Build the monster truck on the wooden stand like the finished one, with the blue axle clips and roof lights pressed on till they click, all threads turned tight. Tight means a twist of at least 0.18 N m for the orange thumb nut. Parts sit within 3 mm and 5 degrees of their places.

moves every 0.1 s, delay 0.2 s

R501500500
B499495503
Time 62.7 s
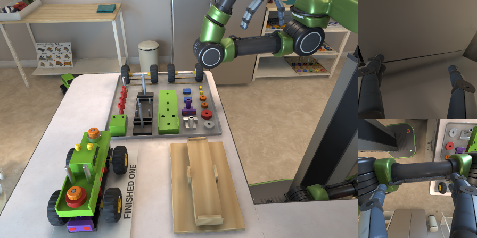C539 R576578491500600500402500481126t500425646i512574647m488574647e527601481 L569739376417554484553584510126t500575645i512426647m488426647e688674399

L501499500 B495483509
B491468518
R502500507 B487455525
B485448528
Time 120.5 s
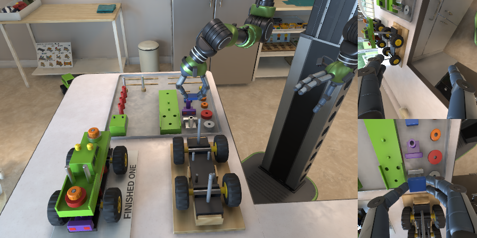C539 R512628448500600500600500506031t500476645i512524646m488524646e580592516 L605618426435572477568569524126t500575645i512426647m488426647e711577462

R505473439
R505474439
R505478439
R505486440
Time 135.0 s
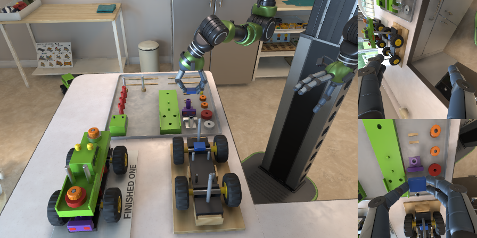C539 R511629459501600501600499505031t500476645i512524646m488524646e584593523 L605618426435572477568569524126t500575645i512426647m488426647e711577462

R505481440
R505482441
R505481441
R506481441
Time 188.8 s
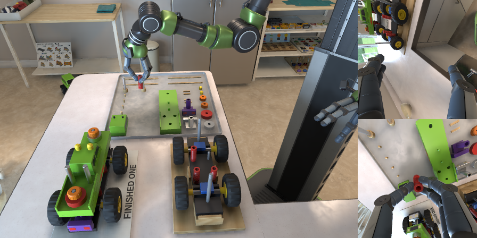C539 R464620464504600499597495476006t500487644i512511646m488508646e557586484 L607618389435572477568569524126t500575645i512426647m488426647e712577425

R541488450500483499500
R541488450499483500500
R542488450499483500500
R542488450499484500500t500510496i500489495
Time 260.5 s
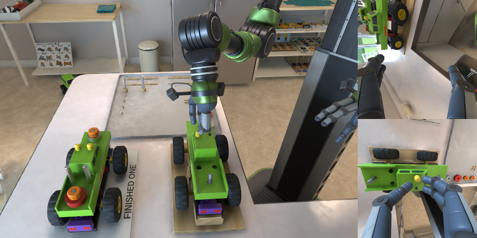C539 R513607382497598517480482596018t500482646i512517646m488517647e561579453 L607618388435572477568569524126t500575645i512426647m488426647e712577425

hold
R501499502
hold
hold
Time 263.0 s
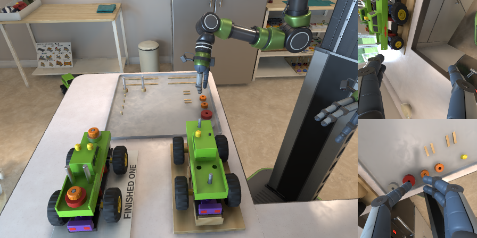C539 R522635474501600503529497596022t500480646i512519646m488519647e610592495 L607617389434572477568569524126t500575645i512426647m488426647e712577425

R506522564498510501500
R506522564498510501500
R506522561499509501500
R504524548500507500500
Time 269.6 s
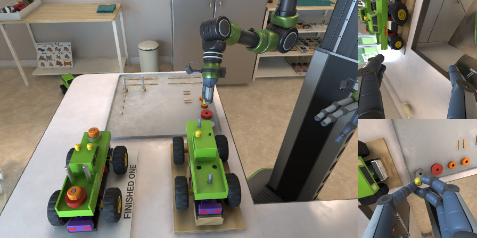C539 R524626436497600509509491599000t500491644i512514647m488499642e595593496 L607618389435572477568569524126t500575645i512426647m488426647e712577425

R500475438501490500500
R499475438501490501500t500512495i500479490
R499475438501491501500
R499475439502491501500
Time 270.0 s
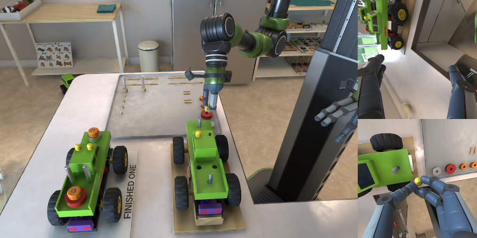C539 R524616411495599511496489599000t500491644i512514647m488499642e579591479 L607618389435572477568569524126t500575645i512426647m488426647e712577425

R500477442502491501500
R500487453501492501500
R500498467500494501500
R500504483
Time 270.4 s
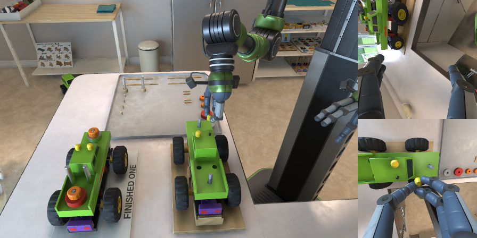C539 R523609392493599513486486598000t500491644i512514647m488499642e571587466 L607618389435572477568569524126t500575645i512426647m488426647e712577425

hold
hold
hold
hold
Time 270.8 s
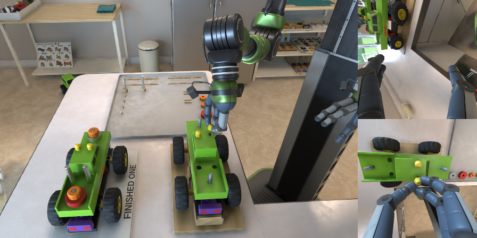C539 R523609383491599513481486597000t500491644i512514647m488499642e569584459 L607618388434572477568569524126t500575645i512426647m488426647e712577425

hold
hold
R501499501
hold
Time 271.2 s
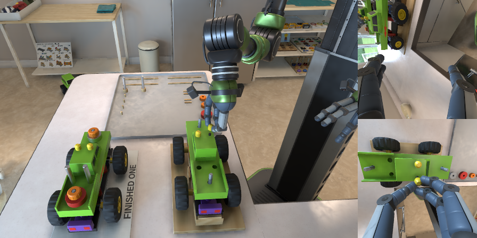C539 R523609383491599512481486597000t500491644i512514647m488499642e569584460 L607618389435572477568569524126t500575645i512426647m488426647e712577425

R502498502
Rt500512495i500478489
hold
hold
R500506502499500499500
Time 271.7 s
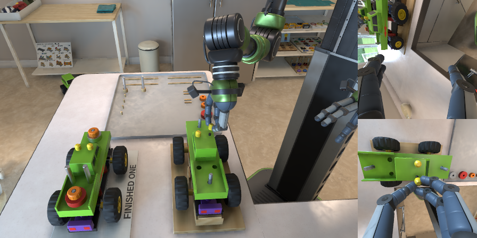C539 R523609383491599512481486597000t500491644i512514647m488499642e569584460 L607618389434572477568569524126t500575645i512426647m488426647e712577425

R499512503498500498500
R499514504
R499511502
hold
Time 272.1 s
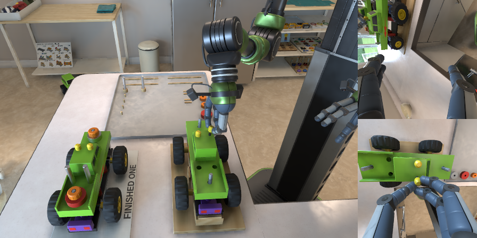C539 R523611384493599511481487597000t500490644i512514646m488499642e570585461 L607618388434572477568569524126t500575645i512426647m488426647e712577425

hold
hold
hold
hold
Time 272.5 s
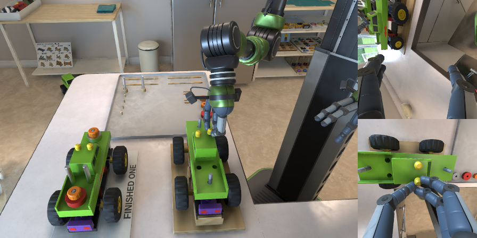C539 R523613384493599511481488597000t500490644i512514646m488499642e570585462 L607618389434572477568569524126t500575645i512426647m488426647e712577425

hold
hold
R500502502499500498500
R500504502498500497500
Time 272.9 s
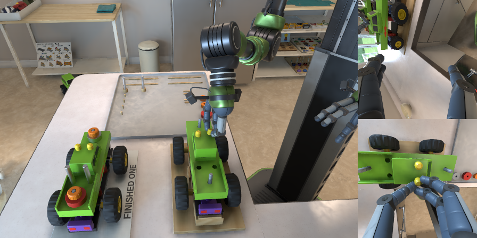C539 R523613384493599511481488597000t500490644i512514646m488499642e570585462 L607618389435572477568569524126t500575645i512426647m488426647e712577425

R500507503498500496500
R500509503498500496500
R500509503
hold
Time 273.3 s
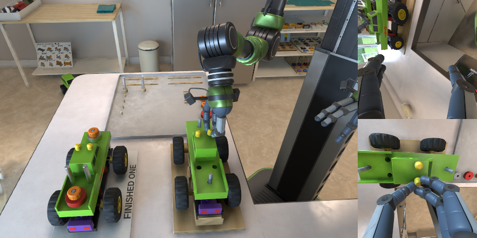C539 R523614384496600509481491598000t500490644i512513646m488499642e569585462 L607618389434572477568569524126t500575645i512426647m488426647e712577425

hold
hold
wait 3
R501503502t500506498i500489496m500498499
R501500501500500500500t500501500i500499500m500499500
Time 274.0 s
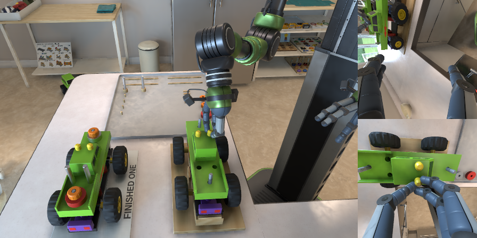C539 R523615384497600507481492598000t500491644i512514646m488499642e569585463 L607618389434572477568569524126t500575645i512426647m488426647e712577425

R501499501t500498500i500501500m500502500
Rt500497500i500502500m500503500
R501498502t500496500i500503500m500504500
R501496501t500494501i500504500m500511502
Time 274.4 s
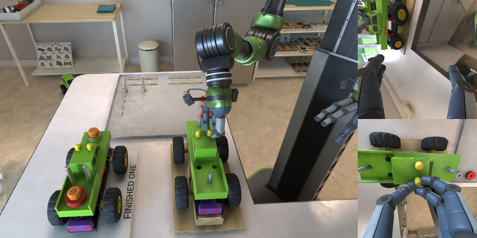C539 R523615384497600507481492598002t500489644i512516646m488500643e569585463 L607618389435572477568569524126t500575645i512426647m488426647e712577425

R500491498502500500500t500494501i500504500m500512503
R499488494504500500500i500501500m500511503
R498490490507500500500i500498500m500508502
R498494488508500501500
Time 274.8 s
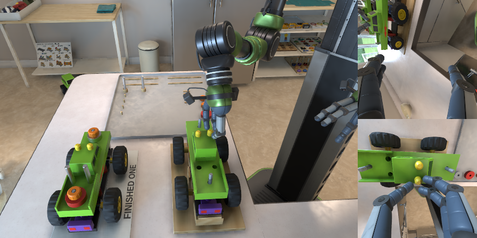C539 R523613383498600509480491598015t500483645i512520646m488510645e569585462 L607617389434572477568569524126t500575645i512426647m488426647e712577425

R499497491506500501500m500503501
hold
hold
hold
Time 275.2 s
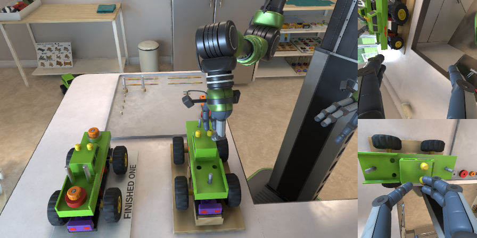C539 R522611379497599517481483597018t500482645i512518646m488516646e566582455 L607618388435572477568569524126t500575645i512426647m488426647e712577425

hold
hold
R500500501
hold
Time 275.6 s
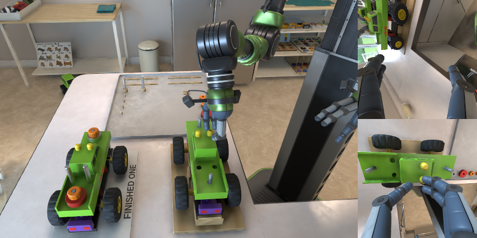C539 R522611380497598517481483597018t500482645i512518646m488517646e566581455 L607617389434572477568569524126t500575645i512426647m488426647e712577425

hold
hold
R500503501
R500506501500501500500
R500508501
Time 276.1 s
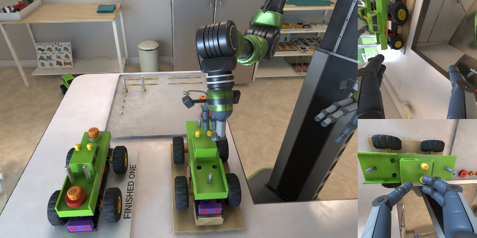C539 R522611380497598517481483597018t500482645i512518646m488517646e566581455 L607618388435572477568569524126t500575645i512426647m488426647e712577425

R500508502m500501500
R500512502
R500513502
R501513502i500500501
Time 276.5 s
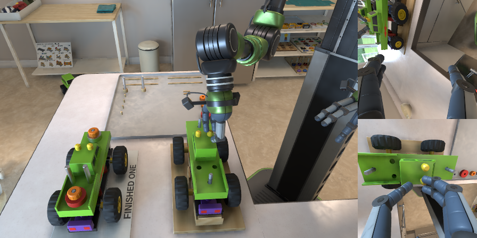C539 R522612379497598517481483597018t500482645i512517646m488517646e566581455 L607618389434572477568569524126t500575645i512426647m488426647e712577425

R500511502m500502502
R500500501i500500502
R500488502m500502503
R499483506
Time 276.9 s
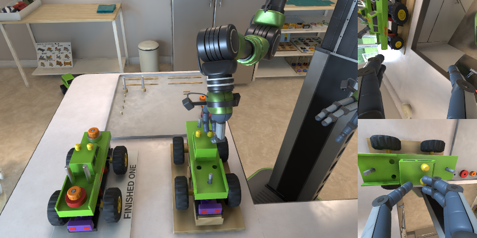C539 R522613380496598517482482597018t500482645i512517645m488516645e566581455 L607617389434572477568570524126t500575645i512426647m488426647e712577425

R498481511m500501501
R499487511m500499499
hold
Ri500500499
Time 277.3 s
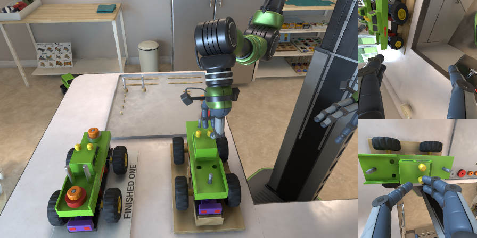C539 R521609381497598517481482597019t500482645i512518647m488519648e566581455 L606618388435572477568569524126t500575645i512426647m488426647e712577425

hold
hold
hold
hold
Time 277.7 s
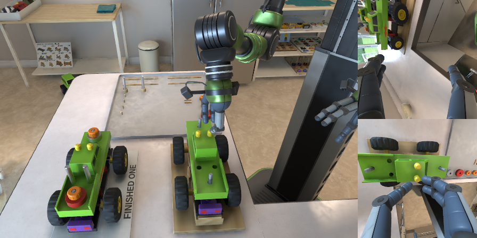C539 R521607382497598517481483597018t500482645i512517646m488517647e565582455 L607617389434572477568569524126t500575645i512426647m488426647e712577425

hold
R502489506
R503481513499501501500t500495500i500504500m500504500
R503489529498503500500t500487500i500513500m500513500
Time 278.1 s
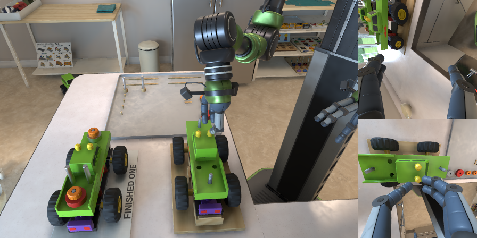C539 R521607382497598517481483597018t500482645i512517646m488517647e565581455 L607618388435572477568569524126t500575645i512426647m488426647e712577425

R504507545497505500500t500484500i500516500m500516500
R504521556497506499500
R505526559497506500500
R505528559497506500500
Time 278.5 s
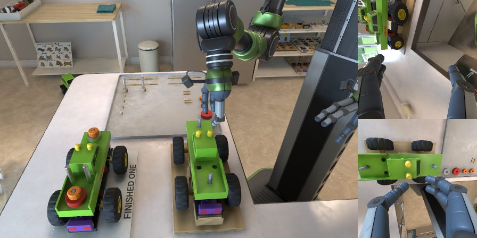C539 R522604390497599515484484598039t500471645i512527646m488527647e568584461 L607618388434572477568569524126t500575645i512426647m488426647e712577425

R505528558497506500500
R505529558497506499500
R505529558498506500500
R506529558498506500500
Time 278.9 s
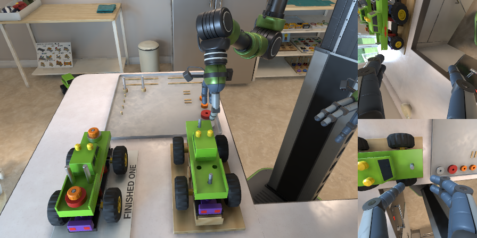C539 R523614411498599511492489599052t500465645i512534646m488534647e578591479 L607617389434572477568569524126t500575645i512426647m488426647e712577425

R506528558497506500500
R506528558497506500500
R505528558497506500500
R505530557498506500500
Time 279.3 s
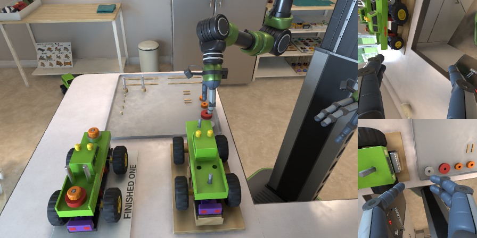C539 R525624431500600507499492600052t500465645i512534646m488534647e591593493 L607618389434572477568569524126t500575645i512426647m488426647e712577425

R505532554498506500500
R505539547498505500500
R504545538498504501500
R503544525
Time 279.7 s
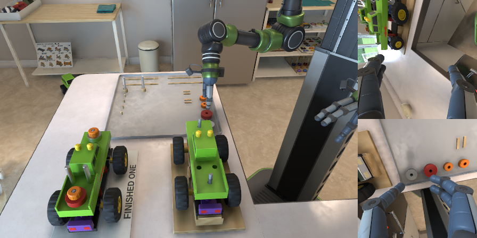C539 R526635451500600504506496600052t500465645i512534646m488534647e606592499 L607617389434572477568569524126t500575645i512426647m488426647e712577425

R501537513
R500523505
hold
hold
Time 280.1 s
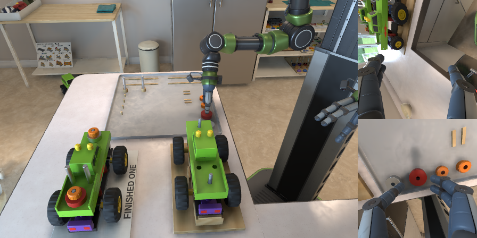C539 R527650461500600501510499600052t500465645i512534646m488534647e613591498 L607617389434572477568569524126t500575645i512426647m488426647e712577425

hold
R500499500500501500500
hold
hold
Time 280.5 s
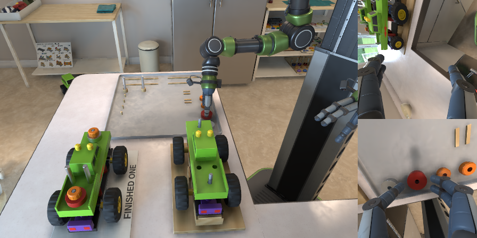C539 R527652461500600502510498600052t500465645i512534646m488534647e613591498 L607618389434572477568569524126t500575645i512426647m488426647e712577425

hold
hold
hold
R500501500
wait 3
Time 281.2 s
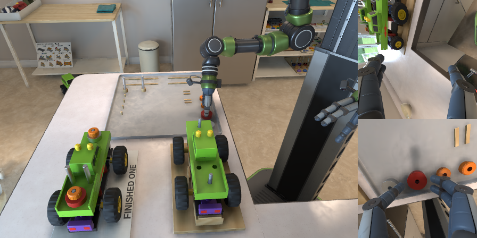C539 R527652461500600502511498599052t500465645i512534646m488534647e613591498 L607618389434572477568569524126t500575645i512426647m488426647e712577425

R500506499
R501512499501499499500
R501516499
R501516499
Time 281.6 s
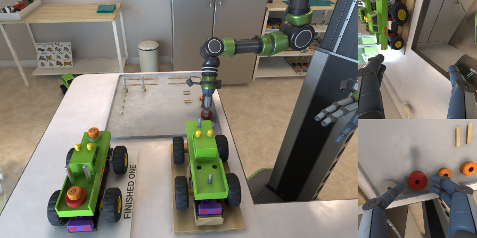C539 R527654461500600502511498599052t500465645i512534646m488534647e613591498 L607617389434572477568569524126t500575645i512426647m488426647e712577425

R501511500
hold
hold
Rt500504500i500496500m500496500
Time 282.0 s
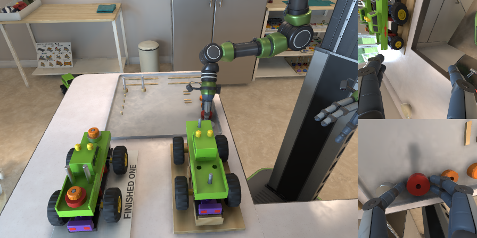C539 R527658461501600503510497599052t500465645i512534646m488534647e612591498 L607618389434572477568569524126t500575645i512426647m488426647e712577425

Rt500505500i500495500m500495500
Rm500495500
Rt500505500i500495500m500495500
Rt500505500i500495500m500495500
Rt500501500i500495500m500499500
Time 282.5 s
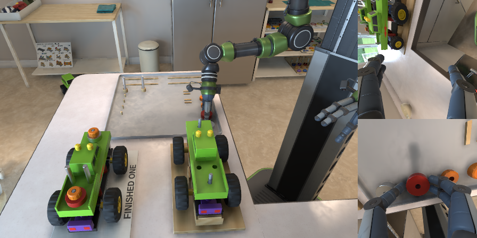C539 R528658461501600502510498599046t500468645i512530646m488530647e612591498 L607618389434572477568569524126t500575645i512426647m488426647e712577425

Ri500500501m500499500
Rt500507498i500496499m500495498
Rt500514496i500492497m500490497
Rt500518495i500488496m500487496
R500500500
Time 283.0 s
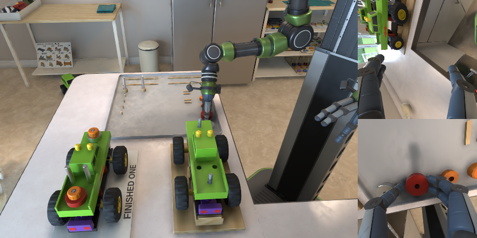C539 R528658461501600502510498599042t500468645i512527647m488528647e612591498 L607618389434572477568569524126t500575645i512426647m488426647e712577425

Rt500516496m500487497
hold
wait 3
R500485500
R500469500
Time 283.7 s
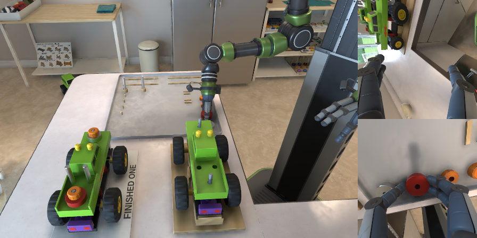C539 R528659461501600503510497599039t500471645i512526646m488527646e612591498 L607617389434572477568569524126t500575645i512426647m488426647e712577425

R500450500499500501500
R501439501
R501432501
R501431500
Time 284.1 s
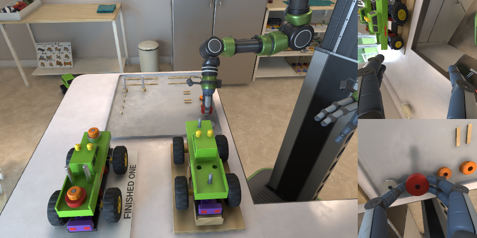C539 R528650461500600502510498600039t500471645i512526646m488527646e613591498 L607618389434572477568569524126t500575645i512426647m488426647e712577425

R500431496
R499434489501499499500
R498442475501497499500
R496453459500496499500
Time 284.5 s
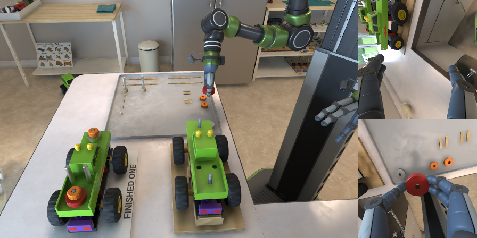C539 R528626461499600502510498600039t500471645i512526646m488527646e610591498 L607617389434572477568570524126t500575645i512426647m488426647e712577425

R496469445500495500500
R495483436500494500500
R495492432500494500500
R495495431499494499500
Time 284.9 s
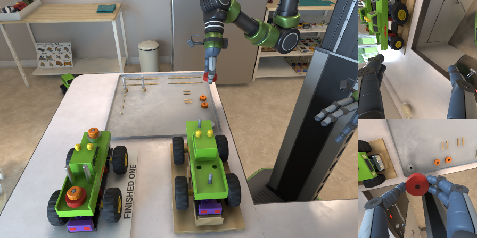C539 R527608449500600502506498600039t500471645i512526646m488527646e597593495 L607617389434572477568569524126t500575645i512426647m488426647e712577425

R496497431499494499500
R496497431499493500500
R495497431499493500500
R495497431499493500500
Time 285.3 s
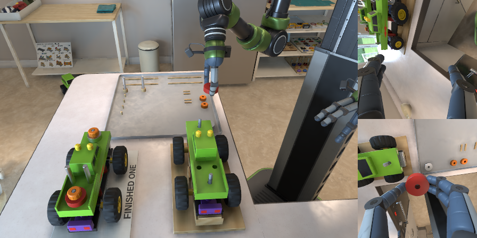C539 R525606424500600503498497600039t500471645i512526646m488527646e583593486 L607618389435572477568569524126t500575645i512426647m488426647e712577425

R495497432499494500500
R495497432499494501500
R495496432499494501500
R495496432499493500500
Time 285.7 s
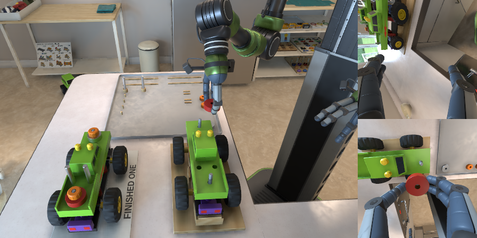C539 R523605400500600503490497599039t500471645i512526646m488527646e572589472 L607618389435572477568569524126t500575645i512426647m488426647e712577425

R495496432499493500500
R495499433499494500500
R495509437499494500500
R495521444499495501500
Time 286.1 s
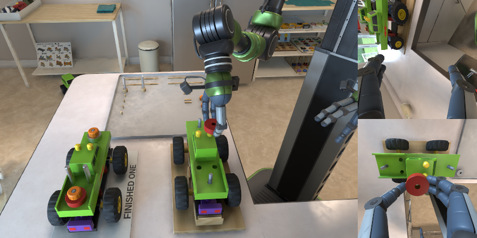C539 R521604372500600503481497598039t500471645i512526646m488527646e563578451 L607618388435572477568569524126t500575645i512426647m488426647e712577425

R496530462499496501500
R497532480
R498524494
hold
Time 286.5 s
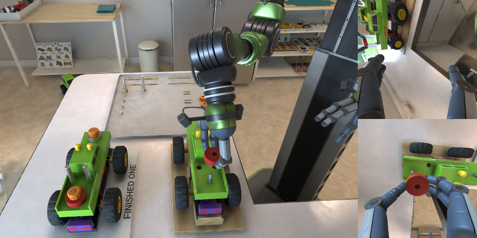C539 R520611353499600504475496597039t500471645i512526646m488527646e560571441 L607618388435572477568569524126t500575645i512426647m488426647e713577425

hold
R500500502499500500500
hold
hold
